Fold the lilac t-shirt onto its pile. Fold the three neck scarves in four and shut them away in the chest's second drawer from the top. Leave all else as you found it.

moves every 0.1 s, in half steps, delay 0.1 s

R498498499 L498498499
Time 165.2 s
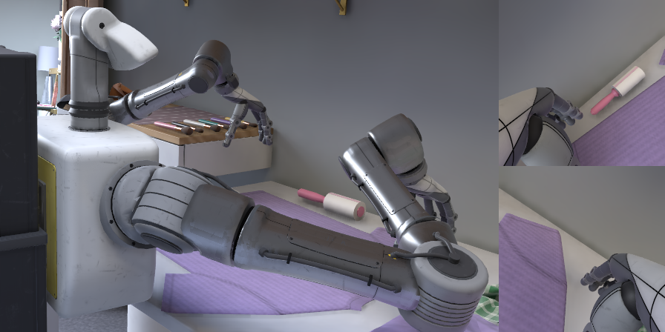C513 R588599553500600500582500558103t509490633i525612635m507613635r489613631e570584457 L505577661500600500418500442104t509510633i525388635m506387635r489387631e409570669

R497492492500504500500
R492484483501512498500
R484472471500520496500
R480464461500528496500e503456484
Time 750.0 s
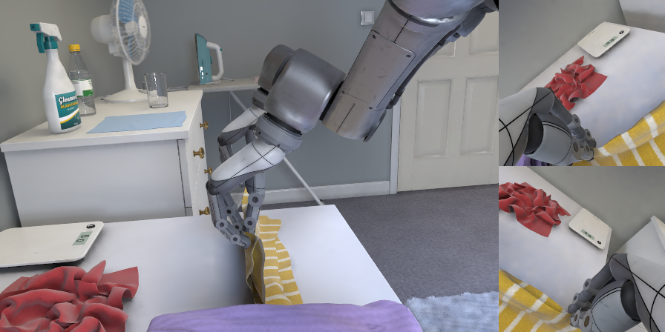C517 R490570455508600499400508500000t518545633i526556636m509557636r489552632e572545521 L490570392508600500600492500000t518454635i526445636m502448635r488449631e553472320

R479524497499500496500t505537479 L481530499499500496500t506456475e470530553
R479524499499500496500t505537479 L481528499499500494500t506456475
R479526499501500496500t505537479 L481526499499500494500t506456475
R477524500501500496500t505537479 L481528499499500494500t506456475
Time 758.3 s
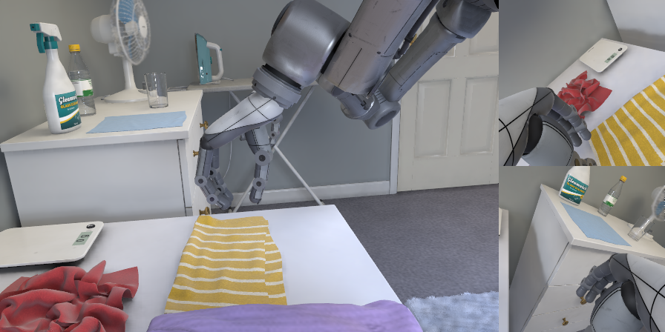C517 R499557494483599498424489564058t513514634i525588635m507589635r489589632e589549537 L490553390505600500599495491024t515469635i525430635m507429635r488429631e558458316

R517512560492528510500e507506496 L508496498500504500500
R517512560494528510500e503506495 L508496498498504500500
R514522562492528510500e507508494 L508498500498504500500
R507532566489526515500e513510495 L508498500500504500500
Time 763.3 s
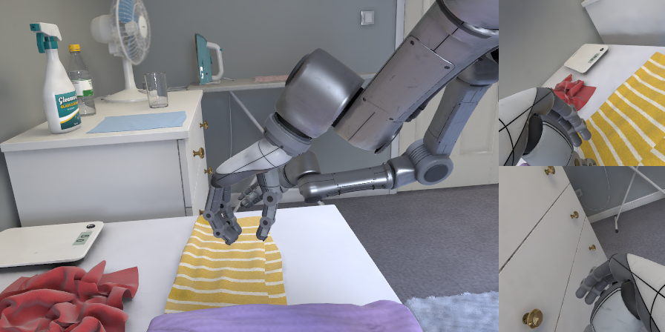C517 R486621555416552484498527596051t513517634i525585635m506585635r489585632e622589529 L492567391500600500597500476024t515469635i525430635m507429635r488429631e562476312

R483514504478504510500e435492488
R483514506478506510500e432492484
R484514504478506510500
R484514504478506510500
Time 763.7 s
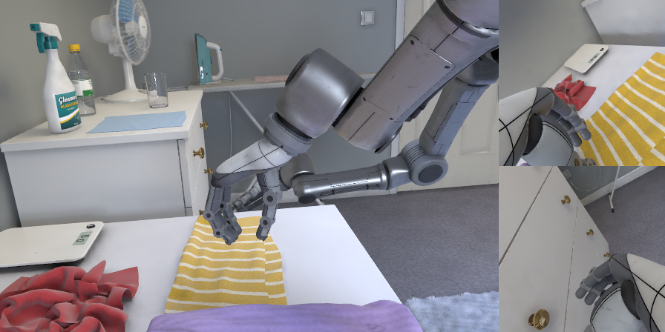C517 R481624555412542479499543590051t513517634i525584635m506585635r489585632e618589528 L492567391500600500597500476024t515469635i525430635m507429635r488429631e562476312

R482514503478506510500
R477516500477506508500
R471516499477508508500
R467514498480510509500
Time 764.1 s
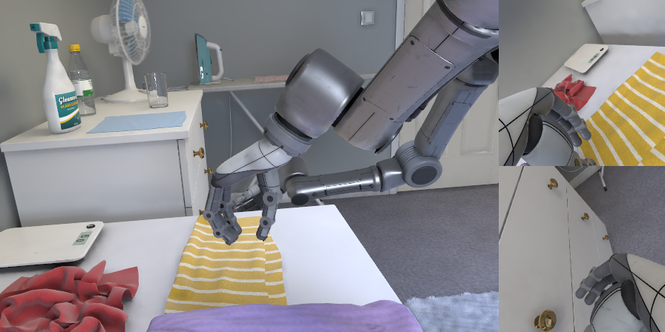C517 R474627556408530476499560580051t513517634i525584635m506585635r489585632e611589524 L492567391500600500597500476024t515469635i525430635m507429635r488429631e562476312

R466514496482510509500
R472510497485510506500
R481506499488508503500
R492504500492504502500
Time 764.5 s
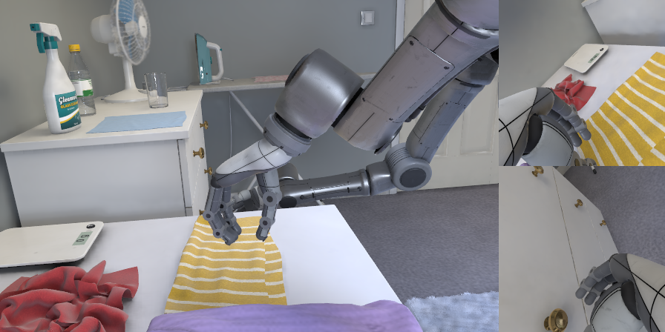C517 R468629555405523479501569572051t513517634i525584635m506585635r489585632e605589520 L492567391500600500597500476024t515469635i525430635m507429635r488429631e562476312

R502502500498502500500
hold
hold
R502500501
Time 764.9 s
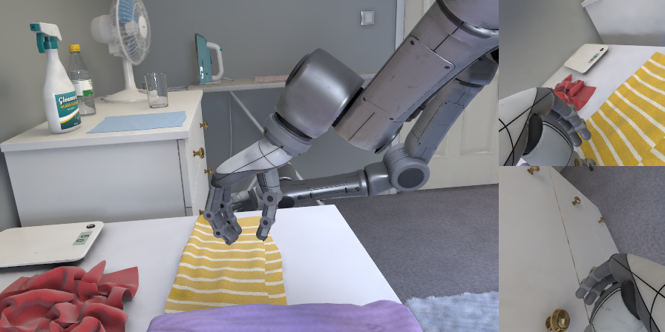C517 R467629555405523480501570571051t513517634i525584635m506585635r489585632e603589519 L492567391500600500597500476024t515469635i525430635m507429635r488429631e562476312

hold
R500500500
R496500499
R489498499
R481494497500500502500
